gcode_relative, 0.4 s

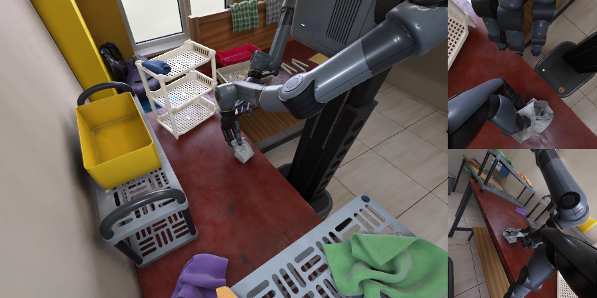R 197 -220 102, 19 16 -97, 74 62 25, 96, tips 17 -13 122, 29 107 123, 6 107 125, -18 107 121. L 330 -103 53, 3 76 -64, 4 64 76, 6, tips 16 -30 124, 24 -53 126, 6 -54 125, -13 -48 121. Base. Camera 666 444 743, -29 -59 -75, -88 47 -3

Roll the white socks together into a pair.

T2 G91 G1 X-1.1 Y-5.5 Z-6.7 A-1.1 B0.1 C0.7 S0.0
